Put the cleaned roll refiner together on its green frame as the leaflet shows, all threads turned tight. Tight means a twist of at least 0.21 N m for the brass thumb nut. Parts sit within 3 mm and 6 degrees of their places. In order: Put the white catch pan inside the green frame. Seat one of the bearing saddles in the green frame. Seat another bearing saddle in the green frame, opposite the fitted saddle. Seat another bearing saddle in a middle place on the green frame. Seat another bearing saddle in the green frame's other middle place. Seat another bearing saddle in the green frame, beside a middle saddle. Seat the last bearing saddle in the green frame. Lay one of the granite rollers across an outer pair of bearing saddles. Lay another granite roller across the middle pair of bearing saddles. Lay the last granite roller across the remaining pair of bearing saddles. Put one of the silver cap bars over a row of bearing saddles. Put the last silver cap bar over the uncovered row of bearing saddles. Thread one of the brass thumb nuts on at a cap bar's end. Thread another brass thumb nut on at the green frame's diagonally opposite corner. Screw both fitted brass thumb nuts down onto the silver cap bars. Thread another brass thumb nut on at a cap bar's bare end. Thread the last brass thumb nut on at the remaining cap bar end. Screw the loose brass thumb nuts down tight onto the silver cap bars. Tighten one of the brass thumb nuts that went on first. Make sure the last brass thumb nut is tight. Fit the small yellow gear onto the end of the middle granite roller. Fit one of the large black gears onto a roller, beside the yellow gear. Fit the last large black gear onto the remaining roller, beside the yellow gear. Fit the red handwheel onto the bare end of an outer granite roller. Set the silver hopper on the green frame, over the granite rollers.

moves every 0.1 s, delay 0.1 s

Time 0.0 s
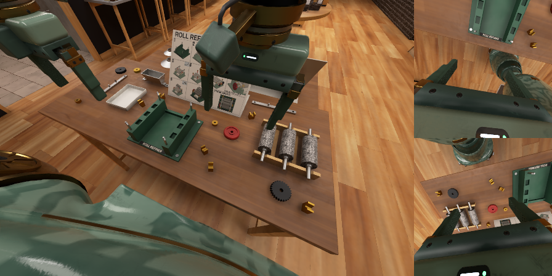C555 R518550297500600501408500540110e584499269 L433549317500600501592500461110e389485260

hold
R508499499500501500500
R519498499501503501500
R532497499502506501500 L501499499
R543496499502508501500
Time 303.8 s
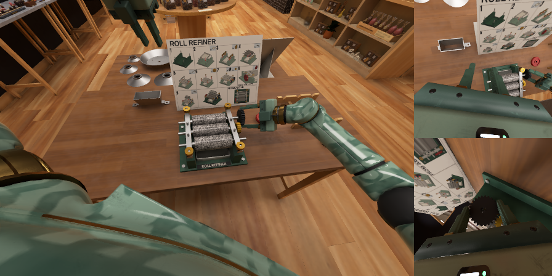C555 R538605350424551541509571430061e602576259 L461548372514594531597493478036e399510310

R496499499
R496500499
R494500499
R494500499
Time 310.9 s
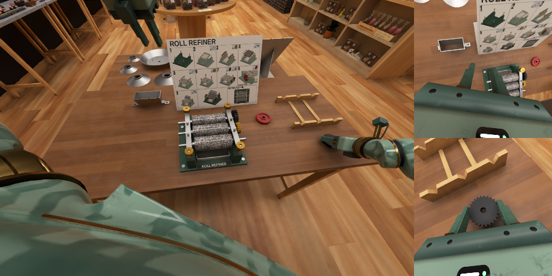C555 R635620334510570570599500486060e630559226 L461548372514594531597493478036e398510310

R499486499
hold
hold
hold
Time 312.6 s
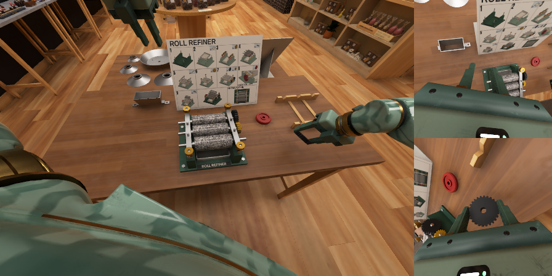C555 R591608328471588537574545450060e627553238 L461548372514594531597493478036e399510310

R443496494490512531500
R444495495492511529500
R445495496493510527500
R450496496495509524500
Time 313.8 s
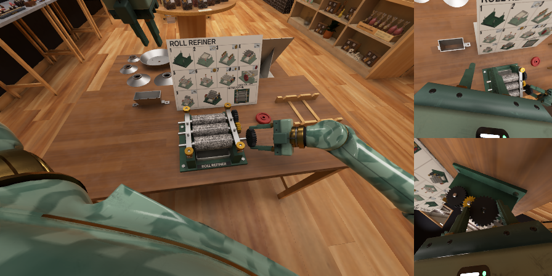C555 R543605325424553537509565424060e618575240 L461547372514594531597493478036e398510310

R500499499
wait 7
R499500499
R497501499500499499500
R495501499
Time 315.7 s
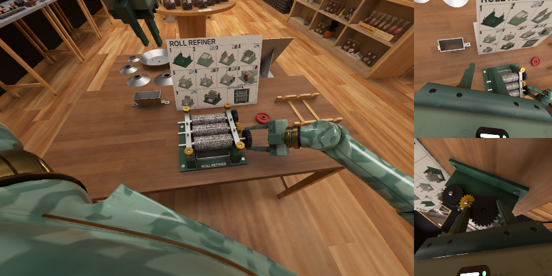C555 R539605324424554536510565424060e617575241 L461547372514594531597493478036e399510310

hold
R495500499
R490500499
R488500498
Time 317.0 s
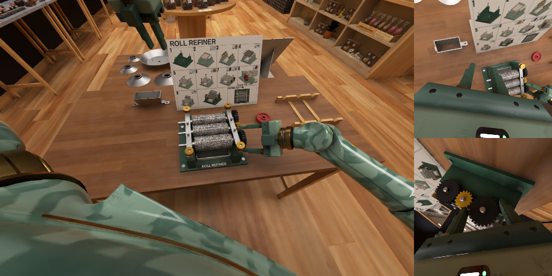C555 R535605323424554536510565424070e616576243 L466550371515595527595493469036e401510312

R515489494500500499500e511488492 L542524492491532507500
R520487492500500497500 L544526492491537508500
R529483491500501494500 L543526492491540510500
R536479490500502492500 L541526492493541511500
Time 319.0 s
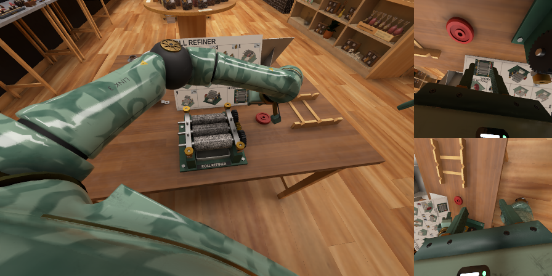C555 R619557300499594535542532415070e635529215 L554602365501579561400499504036e484541324

R533480491498501491500 L532514498507520497500e506513495
R524486493498501495500 L523510499505513497500
R513491497499501497500 L513505501503508497500
R506495499 L506501501
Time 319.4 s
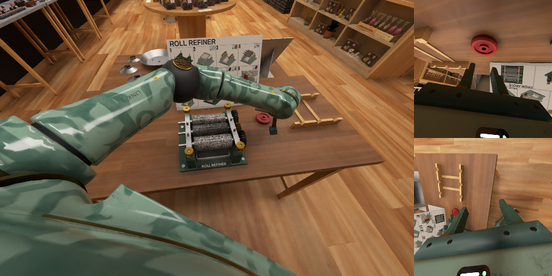C555 R634548296512594532543524413070e634525213 L569609365523572565406499534036e488548321

R502498499 L502499500501502499500
R501499499500500499500
hold
hold
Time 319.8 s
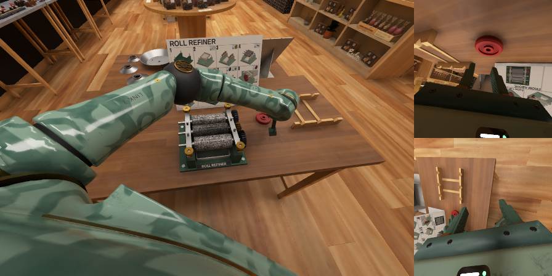C555 R635547296514594532543523413070e634524212 L571610365526571566407500538036e488548321

hold
hold
L499502501500500500540
L499506502500500500540
L498511503500500500540
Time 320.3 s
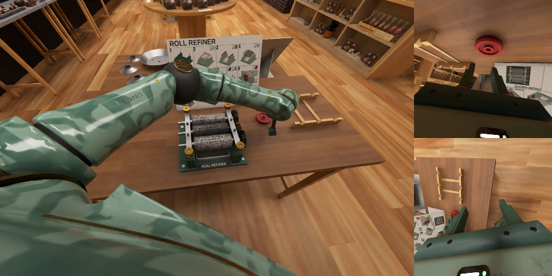C555 R635547296514594532543523413070e634524212 L571610365526571566407500538047e488548321

L498515504500500499515
L499522505
L500526506
L501524505
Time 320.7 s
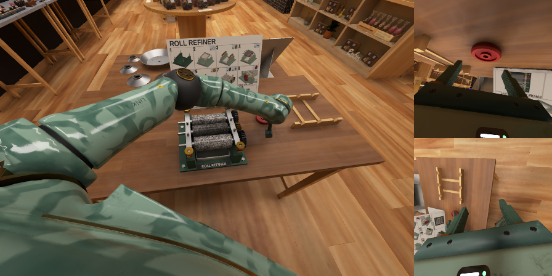C555 R635547296514594532543523413070e634524212 L570617367527571566407500537090e488553320

L501517504
L501508501
L500502500
hold
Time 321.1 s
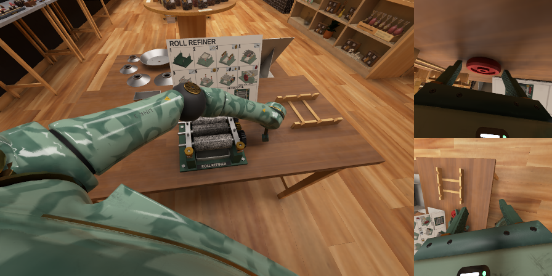C555 R635547296514594532543523413070e634524212 L570625369527571566407500537090e491558317

hold
L500499499500500500460
L500499499500500500460
L500499500500500500460
L499499500500500500490
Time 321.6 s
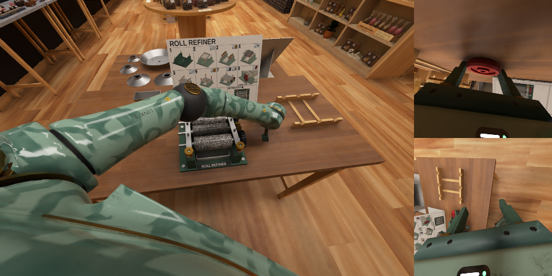C555 R635547296514594532543523413070e634524212 L571625369527571566407500537071e491558316

L499496499500500500490
L499489500500500500490
L500482500
L499477500
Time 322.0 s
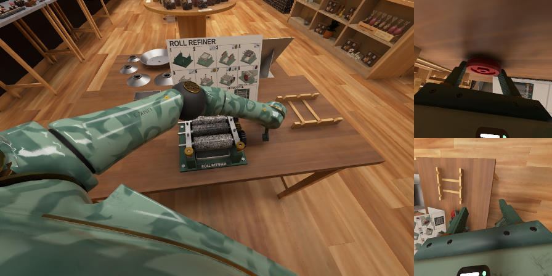C555 R635547296514594532543523413070e634524212 L571623369527571565407500538071e490557317

L499481499
hold
L500498500
hold
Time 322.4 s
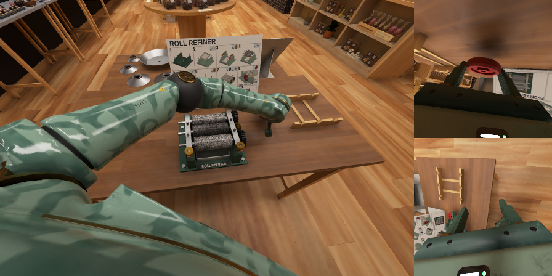C555 R635547296514594532543523413070e634524212 L570616369527571565407500538071e489553319

hold
L496487497499496501500e501489501
L491473495498491502500
L486463493495485503500
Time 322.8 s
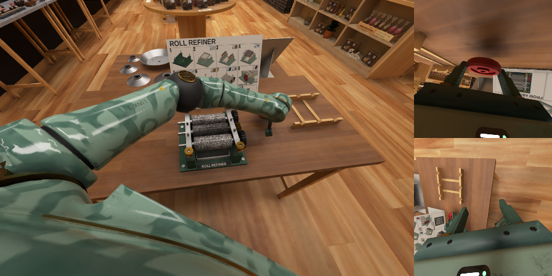C555 R635547296514594531543523413070e634524212 L570615368525571566406500535071e489552319

L481460491492478501500
L475460488489471496500
L468463484487465490500e489473508
L462469480485464483500e472472516
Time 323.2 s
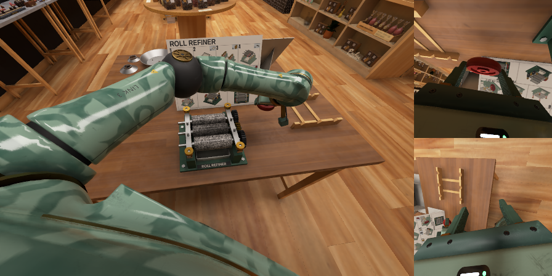C555 R635547296514594532543523413070e634524212 L562598364506579562400504504071e488542321

L457474478484465477500e454475522
L453479478483469475500
L452484478483473475500
L451488479483477477500
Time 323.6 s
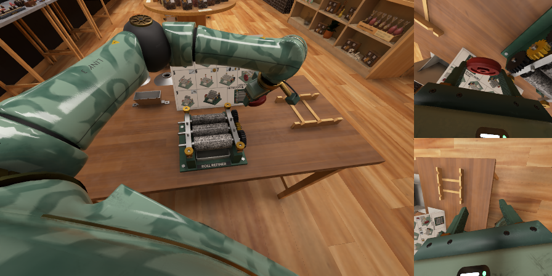C555 R635547296514594532543523413070e634524212 L545587355506590544417529453071e469531330

L450492479483480480500
L449495479482483483500
L448498479481485486500
L448500477479486489500
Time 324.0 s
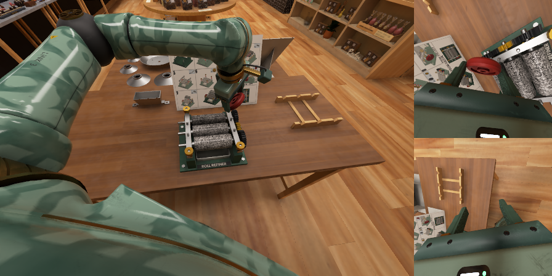C555 R635547296514594532543523413070e634524212 L523583347524593526447535423071e438532333

L449501476477487491500
L449503474475488492500
L450504472473488492500
L451505471472486493500
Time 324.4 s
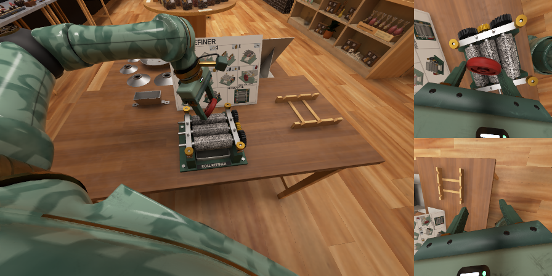C555 R635547296514594532543523413070e634524212 L501584337536593501468513406071e410536324

L453506470471485492500
L457510470470483490500
L461514471471481489500
L471520475477480488500
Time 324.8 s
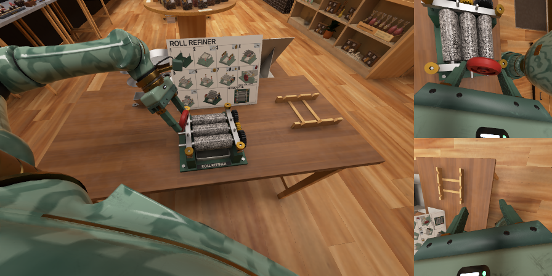C555 R635547296514594532543523413070e634524212 L481587324551582473489475404071e388540307

L482525481483481488500
L490529487490485491500
L495529491496489494500
L499525493499494497500
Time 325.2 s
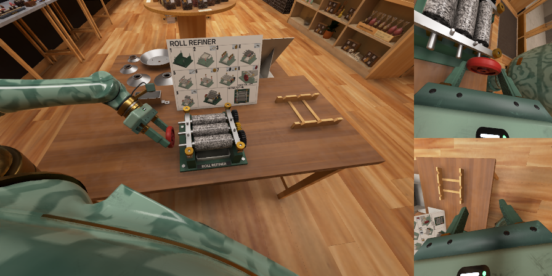C555 R635547296514594532543523413070e634524212 L472600315573563472509450414071e377540290

L502520494500498499500
L503511496
L504503499
hold
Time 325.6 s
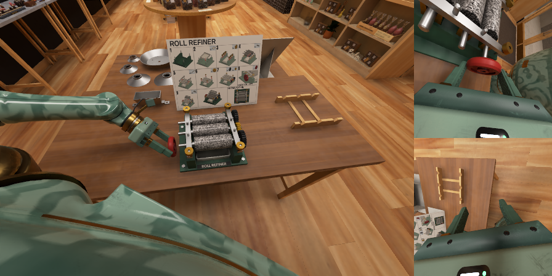C555 R635547296514594532543523413070e634524212 L472607313575561474511450414071e377541291

L501499500
hold
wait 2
L501499501
L502499502500499500500
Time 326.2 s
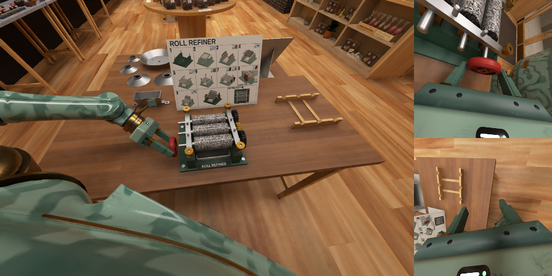C555 R635547296514594532543523413070e634524212 L473607313575561474511450414071e378542292

L503499502
L503499501
L503499500
L503500500
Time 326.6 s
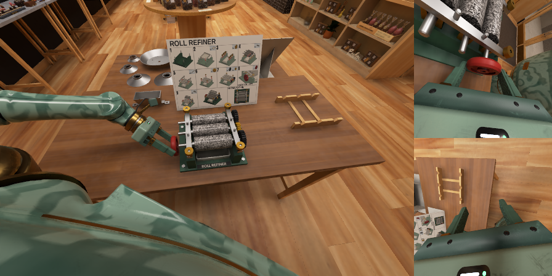C555 R635547296514594532543523413070e634524212 L474607314575562475512450414071e378542293

L504500500
L505499500
hold
hold
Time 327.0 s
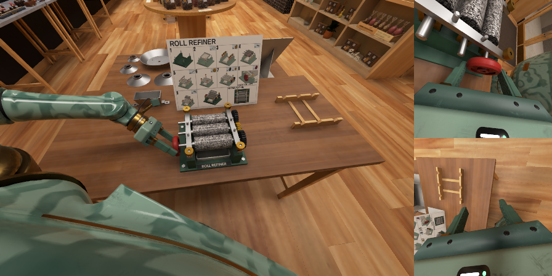C555 R635547296514594532543523413070e634524212 L476607314575562475512450414071e379543294

hold
hold
L505499501
L510499502
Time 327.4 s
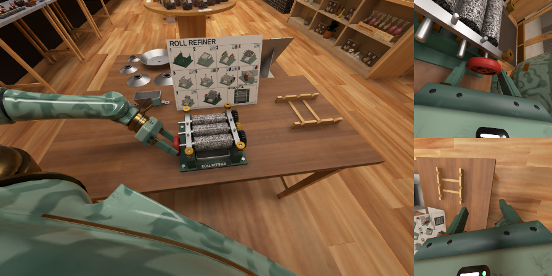C555 R635547296514594532543523413070e634524212 L477607314575562475512450414071e379543294

L511499502
L509499502
L505499501
hold
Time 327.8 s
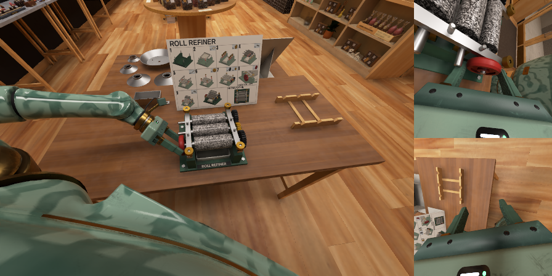C555 R635547296514594532543523413070e634524212 L481607315575562475512450414071e381544298

hold
hold
L501499500500500500510
L501499500500500500509
hold
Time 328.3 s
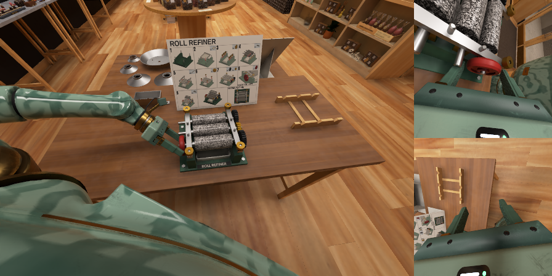C555 R635547296514594532543523413070e634524212 L481607315575562475513450415081e381544298

hold
L498497501
L494494502
L489491506
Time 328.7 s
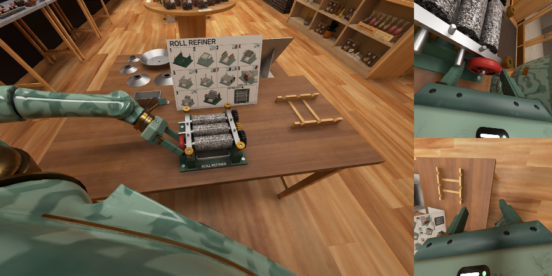C555 R635547296514594532543523413070e634524212 L480606315575562475513449415080e381544298

L485490511501501502500
L482491521502502505500
L478492533504502508500
L475494541505503510500
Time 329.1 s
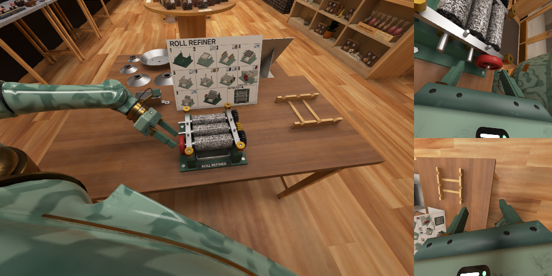C555 R635547296514594532543523413070e634524212 L472602324570567475514453413080e380542296

L473497543506504513500
L471498545506504515500e511497517
L470499546507504516500
L470501547508505517500
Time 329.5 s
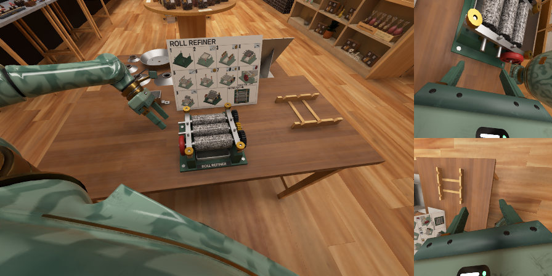C555 R635547296514594532543523413070e634524212 L461601341556580477517462409080e383542301

L469503548508505518500
L469502548509505518500
L470501548510505517500
L470502548509504517500
